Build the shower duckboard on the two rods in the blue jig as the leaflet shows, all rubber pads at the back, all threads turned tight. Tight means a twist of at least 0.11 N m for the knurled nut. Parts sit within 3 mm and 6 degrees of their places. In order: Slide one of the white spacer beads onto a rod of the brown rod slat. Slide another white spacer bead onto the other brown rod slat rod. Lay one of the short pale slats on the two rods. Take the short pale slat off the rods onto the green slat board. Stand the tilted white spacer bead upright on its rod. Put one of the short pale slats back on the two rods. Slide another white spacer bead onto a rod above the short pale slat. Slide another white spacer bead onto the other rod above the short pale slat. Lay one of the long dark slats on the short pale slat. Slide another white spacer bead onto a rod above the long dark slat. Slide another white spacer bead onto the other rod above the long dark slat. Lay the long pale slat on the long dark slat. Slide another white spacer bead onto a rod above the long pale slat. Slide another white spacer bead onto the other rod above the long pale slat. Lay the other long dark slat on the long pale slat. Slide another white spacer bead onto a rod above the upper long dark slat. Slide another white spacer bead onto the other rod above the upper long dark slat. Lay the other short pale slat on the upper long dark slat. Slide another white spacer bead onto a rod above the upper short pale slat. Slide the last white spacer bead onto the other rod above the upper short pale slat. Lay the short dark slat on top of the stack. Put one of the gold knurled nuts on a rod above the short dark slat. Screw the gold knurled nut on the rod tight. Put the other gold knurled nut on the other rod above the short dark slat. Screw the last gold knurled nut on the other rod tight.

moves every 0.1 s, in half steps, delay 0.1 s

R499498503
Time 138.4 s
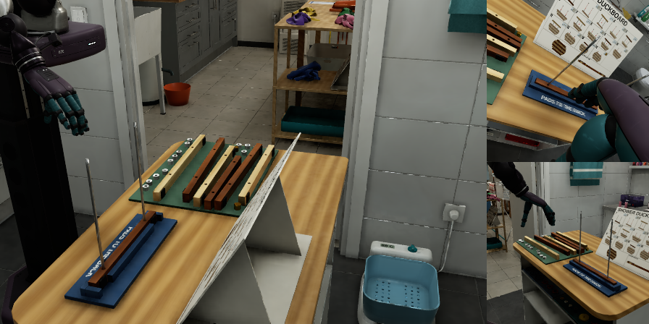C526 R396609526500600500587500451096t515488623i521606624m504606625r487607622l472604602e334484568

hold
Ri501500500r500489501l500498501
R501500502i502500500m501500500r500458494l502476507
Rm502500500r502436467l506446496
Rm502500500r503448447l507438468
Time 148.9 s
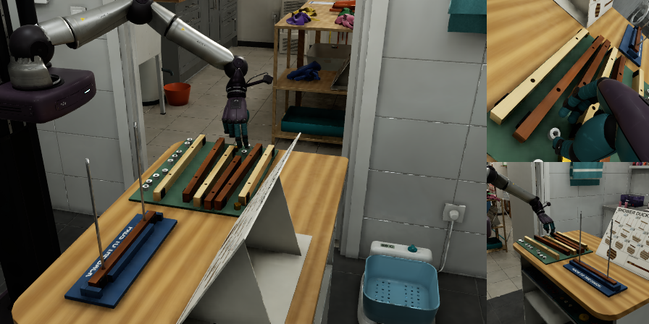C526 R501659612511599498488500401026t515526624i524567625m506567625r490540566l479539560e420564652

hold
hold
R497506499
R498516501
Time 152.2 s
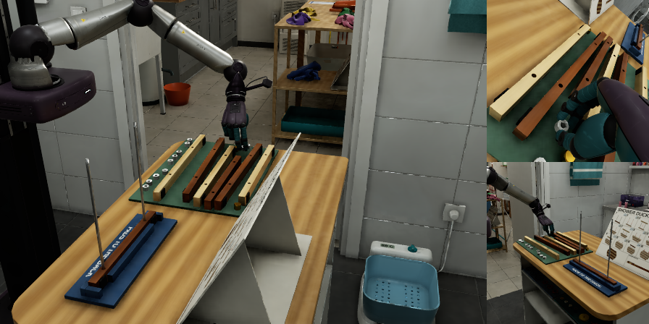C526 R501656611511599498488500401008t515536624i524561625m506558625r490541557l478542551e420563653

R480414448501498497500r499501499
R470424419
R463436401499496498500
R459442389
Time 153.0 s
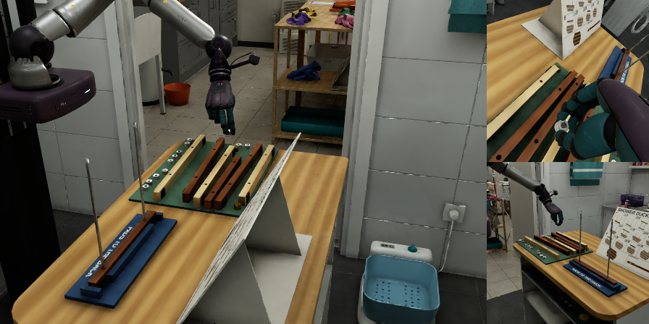C526 R489633576514599499492500400008t515536624i524561626m506558625r490543556l478542551e415538644

R458444388500496496500t502511497i499491497m500498499
R458444388t502508497i499492497m500499499
R458446388499496498500
R460446387499496498500
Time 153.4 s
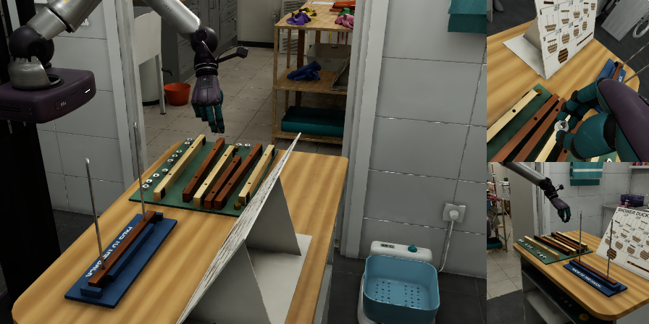C526 R482623556516599499495500400008t515535624i524560625m506558624r490543556l478542551e414528634

R457444386499496496500
R457444386
R458444388499498496500
R458446388499496496500
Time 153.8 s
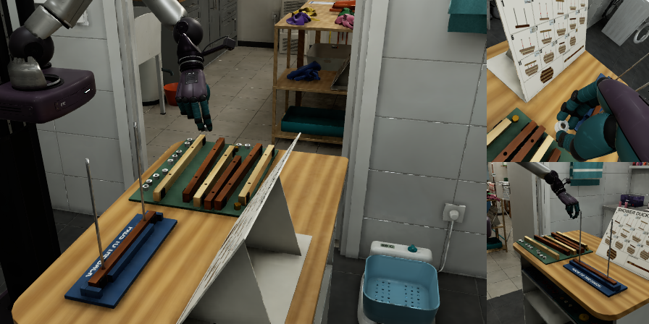C526 R476615537518598499496500400008t515535624i524560625m506558624r490543556l478542551e412519621

R458446388
R454448387501496497500
R450450388500496496500
R442454389m501500501
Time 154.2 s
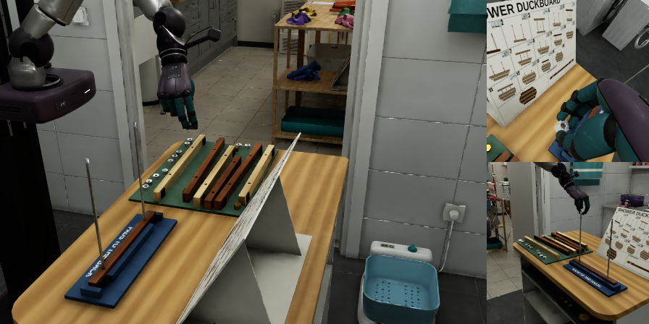C526 R467604515520598500499500400008t515535624i524560625m506558624r490543556l478542551e408512606

R436458391499496496500
R431462394
R427466395499496496500
R421470397500496496500t503509498m500498499
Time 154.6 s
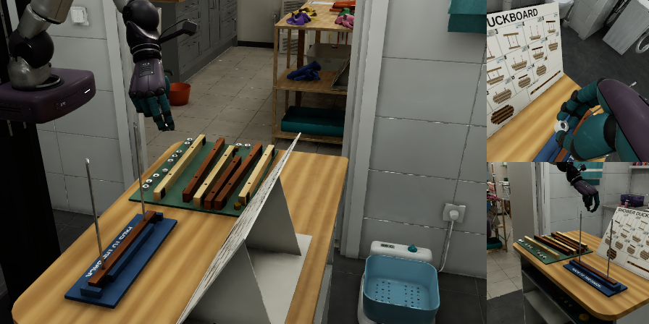C526 R457598497521598500501500400009t515536624i524560625m506558625r490543556l478542551e402507592

R418472400
R414474402500496496500
R416474401
R414476402499496496500
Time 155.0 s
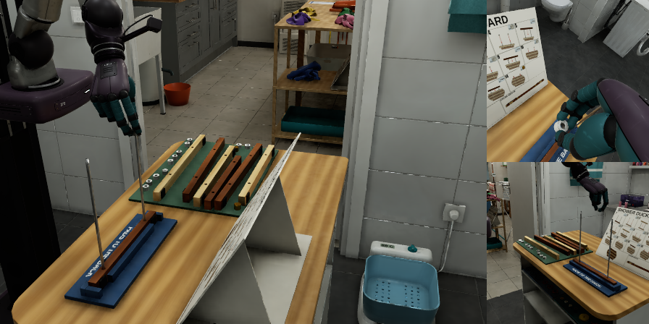C526 R442594479523597501504500400009t515535624i524560625m506558625r490543556l478542551e393504577

R417476403
R422484412499496496500
R431496423
R451510448
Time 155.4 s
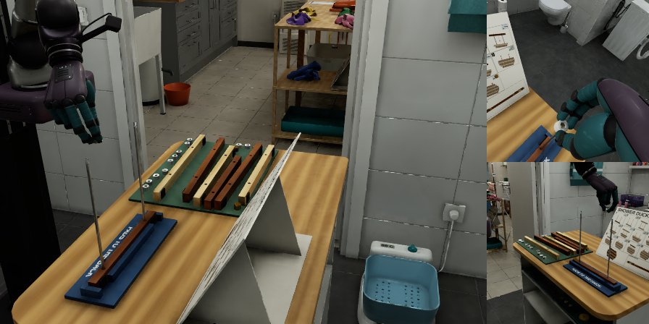C526 R427591461525597501506500400009t515535624i524560625m506558625r490543556l478542551e385504565

R472518472
R490516491
hold
hold
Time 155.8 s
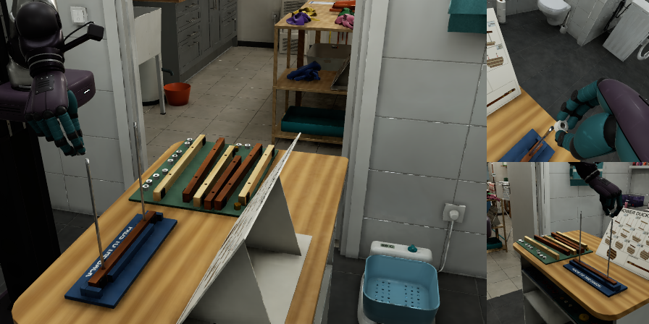C526 R425594458525597501506500400009t515535624i524560625m506558625r490543556l478542551e384506561

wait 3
R497498503
R498498505
hold
R497498503502500499500
hold
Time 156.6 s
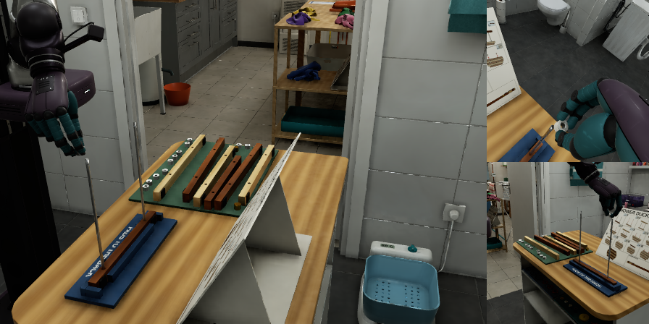C526 R425594459525597501506500400009t515535624i524560625m506558625r490543556l478542551e384506561

hold
hold
R510502503499500503500
R518502504498500505500
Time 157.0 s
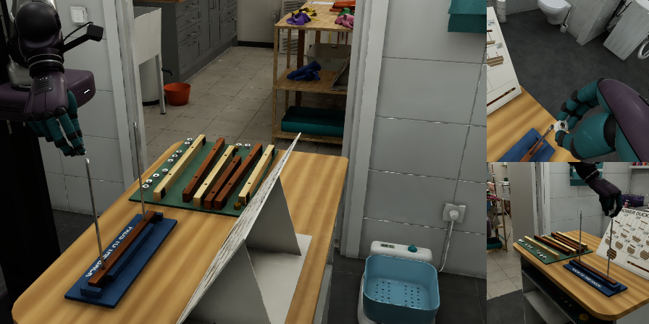C526 R425594459525597502506501400009t515535624i524560625m506558625r490543556l478542551e384506561

R518504504
R511506502
R501510502
R499514503
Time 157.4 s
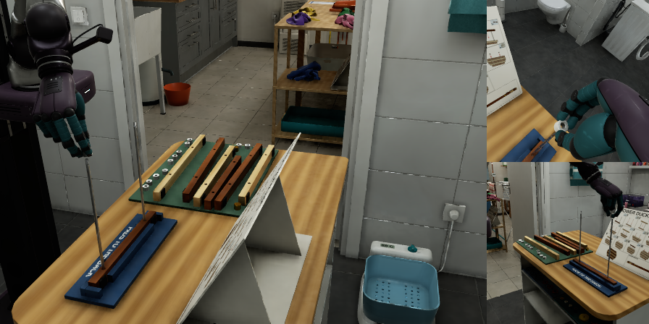C526 R428595459523597501506500400009t515535624i524560625m506558625r490543556l478542551e387507561

R499520503
R498530501
R498554501t501511497i498491498
R498578501t501512496i498490497
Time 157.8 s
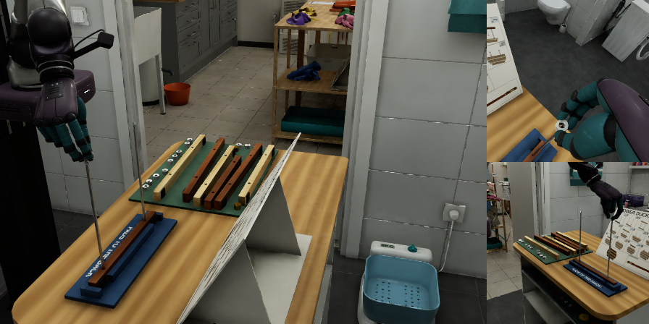C526 R428600459523597501506499400008t515536624i524561625m506557624r490543556l478542551e388508559

R499594503t502513496m500497498
R497602503t503512496i498489496
R497604503t504511496
R497608503
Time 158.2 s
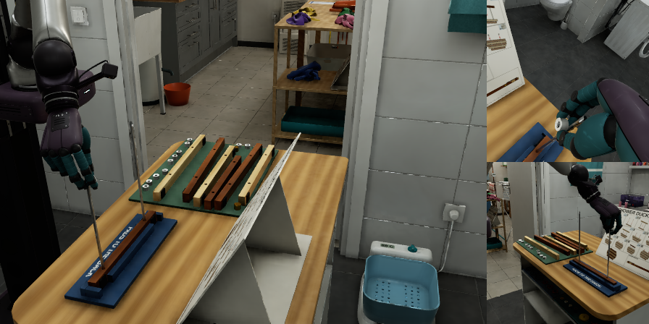C526 R428616459523597501506500400006t514537624i525561626m507556623r490543556l478542551e390514551

R499608503
R497610503
R497610503
R497608503t502512496m499499500
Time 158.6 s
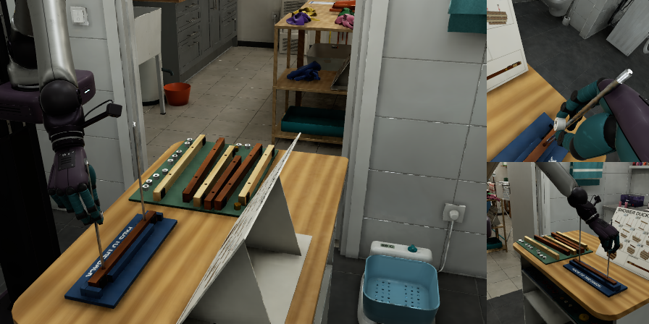C526 R428636459523597501506500400007t516536624i525561626m506555623r490543556l478542551e391523541

R499604503
R499594503
R496572501
R496546501m501501501
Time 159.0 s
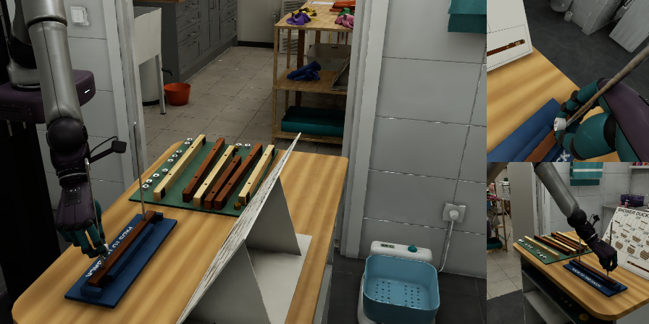C526 R428654459523597502506500400006t515536624i525561626m505554623r490543556l478542551e392533532

R496522500
R496508501
hold
hold
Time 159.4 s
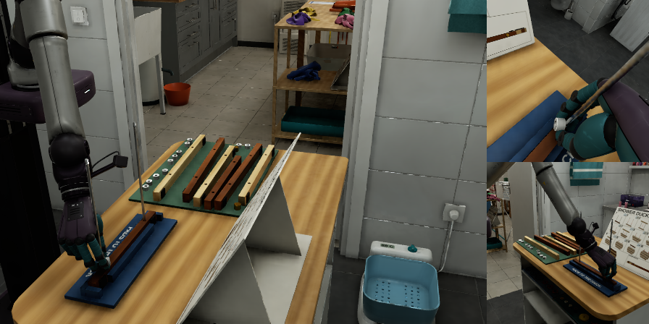C526 R428659459523597501506500400006t516536624i525561626m506555623r490543556l478542551e392536530

Rt502509497i498491497
Rt501503499i499497499
Rt500499500i500501500m500501500
Rt500497500i500503500m500503500
Rt500495500i500505500m500506500
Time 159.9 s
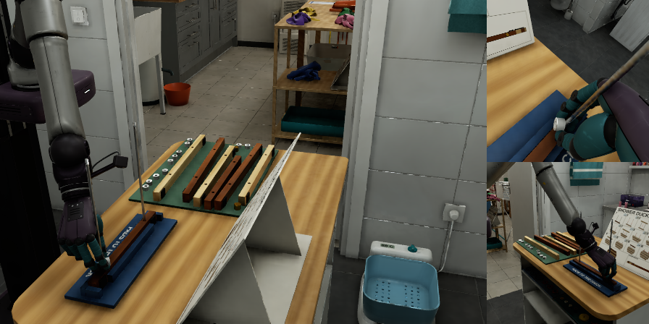C526 R428659459523597501506500400009t516535624i525562626m506555623r490543556l478542551e392536530

Rt500491500i500507499m500510501r500499504l501498502
Rt499493500i499505499m500509501r500499503l500499503
Ri499502499m500507501r500498507l501498506
Ri499500500m500505501r500499504
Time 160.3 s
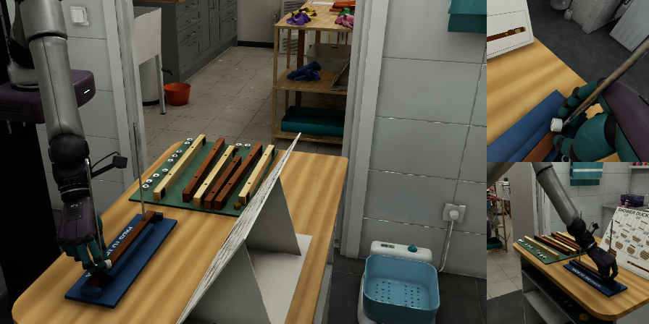C526 R428659459523597501506500400025t515526624i524568625m506565624r490541560l478540554e392536530

Rm500504502l500499502
R498498501r500500502l500500502
R487492500m500503502r500500502
R475484503
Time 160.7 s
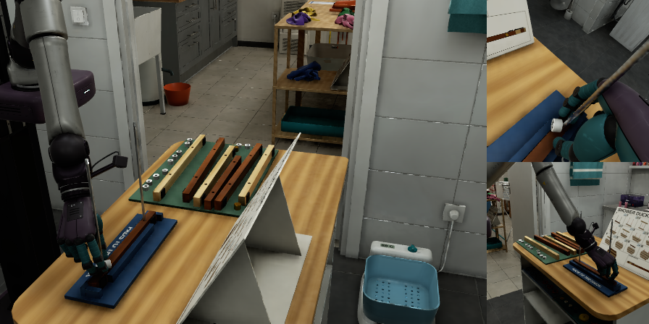C526 R427658459523597501506500400027t515526624i524568625m506568625r490541564l478539558e391535530

R462472512500496500500m500502501r500500502l501500502
R457464529501492502500m500499499
R469470561499486503500
R492484593500480504500
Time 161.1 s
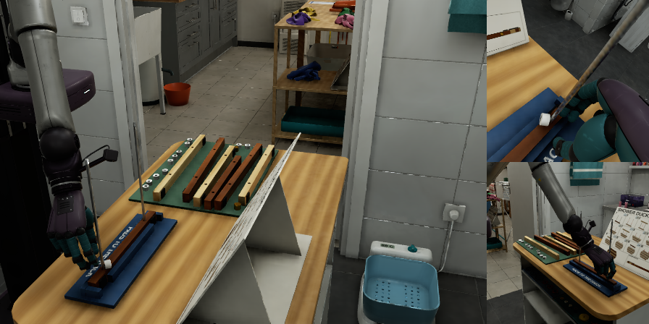C526 R421653463522598502510500401027t515526624i524568625m506568625r490541566l479539560e383529531

R509494616500476504500
R518498628500474504500
R520500633500472504500
R520502633500472504500
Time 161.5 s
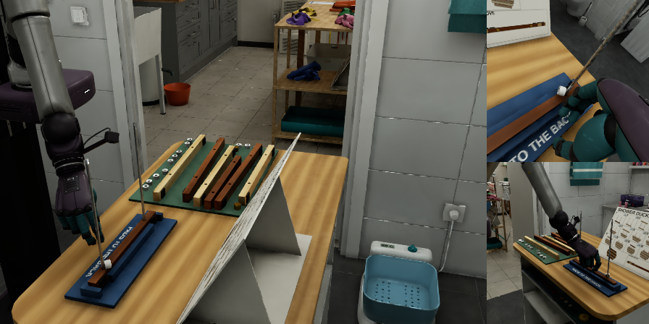C526 R423653485518598504526499403027t515526624i524568625m506568625r490541566l479539560e381522536

R520502633500472504500
R518502634500472504500
R520500633499472503500e514484527
R520500633499472503500
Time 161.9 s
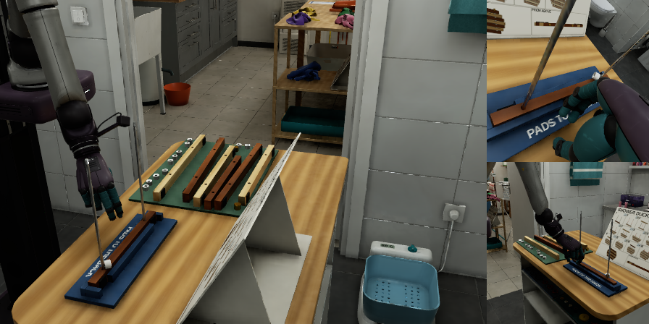C526 R427653510515599506542499409027t515526624i524568625m506568625r490541566l479539560e384518542

R517500632500472504500
R517502632500472504500
R517502632500472504500
R519504632499472503500
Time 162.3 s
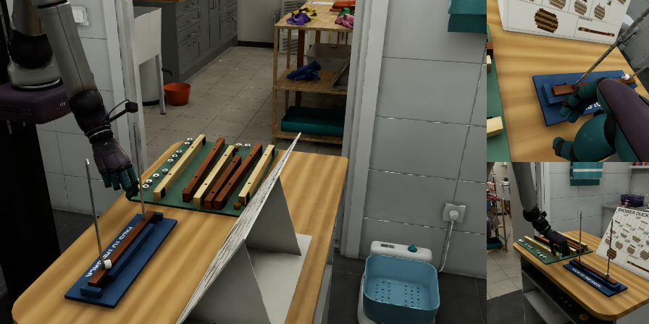C526 R430654531511599507556500417027t515526624i524568625m506568625r490541566l479539560e391517548

R517512620497474503500
R512524602499478503500
R508530567499486503500
R503530537
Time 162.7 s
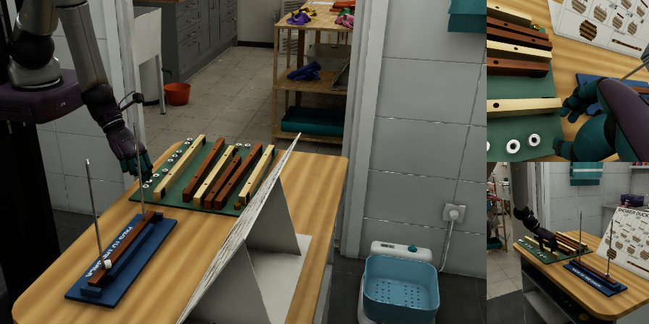C526 R433656552508599507568500427027t515526624i524568625m506568625r490541566l479539560e401520553

R501522515500498500500
hold
R498504501
hold
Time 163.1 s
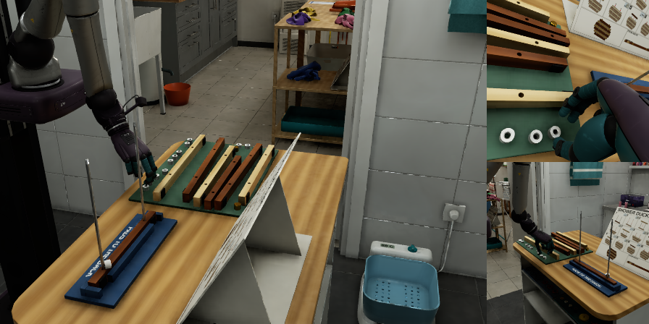C526 R433660555508599507569500428027t515526624i524568625m506568625r490541566l479539560e405523552

hold
hold
hold
R499500498
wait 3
R498506501
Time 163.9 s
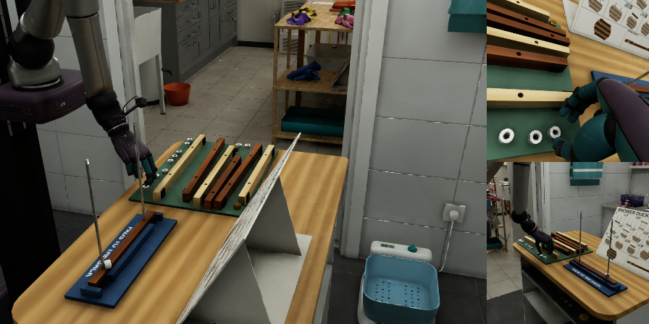C526 R433660554508599507569500428027t515526624i524568625m506568625r490541566l479539560e404523552

R498514501
R498522501e511530477
R498528501e514536474
R498526501e513534478
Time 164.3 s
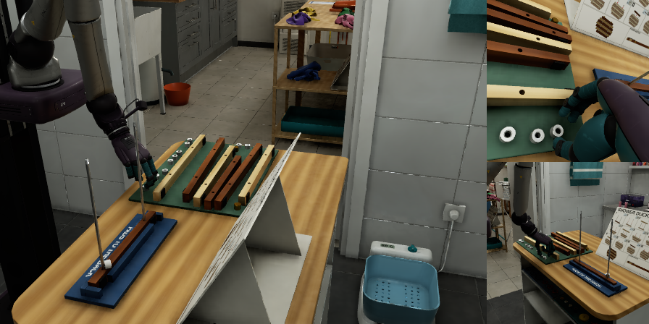C526 R433664555508599508569500428027t515526624i524568625m506568625r490541566l479539560e406528548

R498522501e514528486
Re508516493
hold
hold
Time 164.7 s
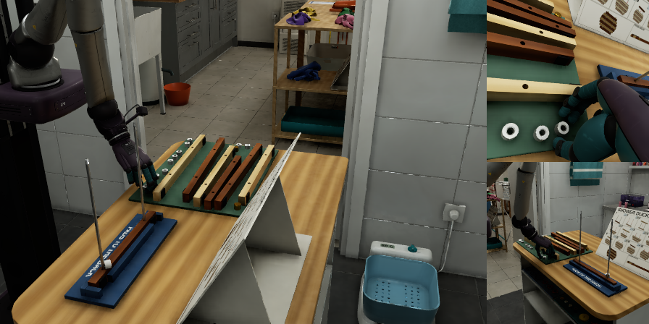C526 R433667555508599507569500428027t515526624i524568625m506568625r490541566l479539560e408531547

Rt500504500i500496500m500496500
hold
Rt500504500i500496500
Rt500503500i500496500m500495500
Rt500503500i500496500
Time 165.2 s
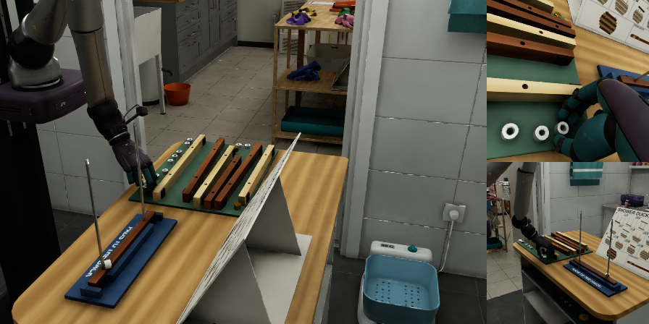C526 R433667555508599507569500428019t515530624i524563625m506564625r490541566l479539560e408531547

Rt500503500i500496500m500495500
R498502501502500499500t500503500i500496500m500495500
Rt500504500i500495500m500495500
Rt500501500i499500500m500499500
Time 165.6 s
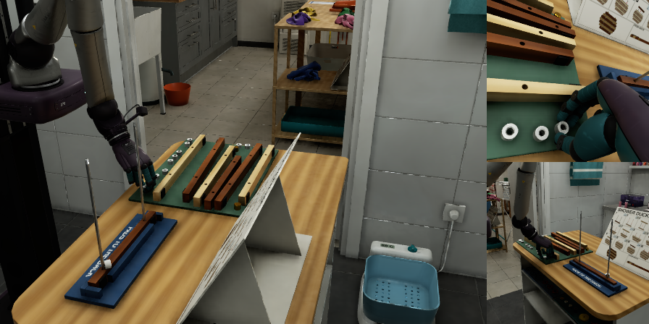C526 R433667554508599508569500428013t515532624i524559626m507560625r490541566l479539560e408531546

Rt501506498i499498499m500498499r500500499l500500499
R497502503500500500500t502511497i499495498m499496498r500500497l500500497
Rt502513495i499493497m499494497
Rt502511496i499492497r500500497
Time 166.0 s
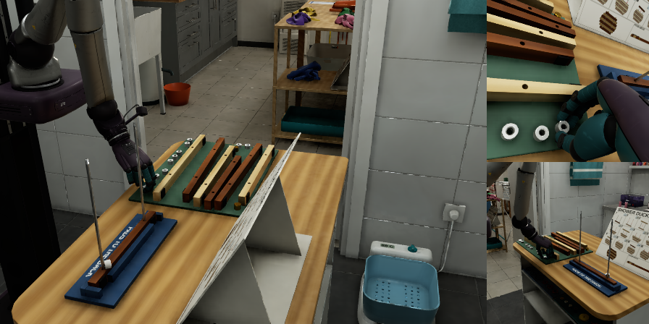C526 R433667555508599508569500428009t515535623i524560625m506558624r490541563l479539557e408531546

Rt501512496i498491497m500495498r500500497l501501498
Rt501511497l501501498
Rr500500497l501501498
Rm500496499l500500498
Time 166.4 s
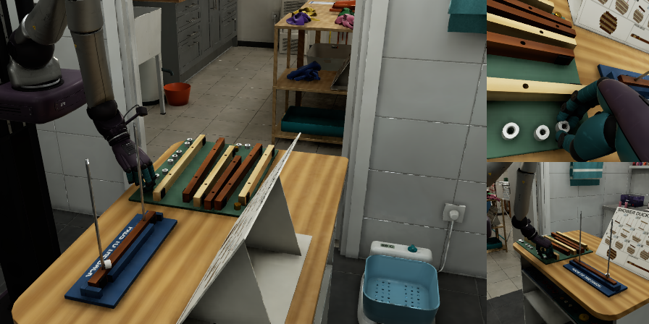C526 R433667555508599508569500428008t515535624i524559625m506558624r490541560l479540555e408531546

Rr500501497l500500498
R497498499
R498488501r500501498l500501498
R498474501
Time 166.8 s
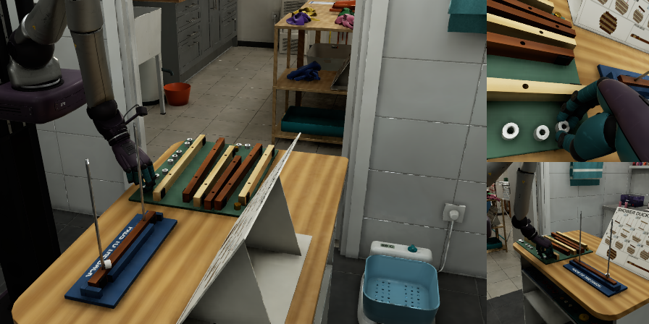C526 R433666555508599508569500428008t515535624i524559625m506558625r490541558l478541553e408531547

R498448501
R499428498r500501499l500501499
R500410487
R500402477501502497500
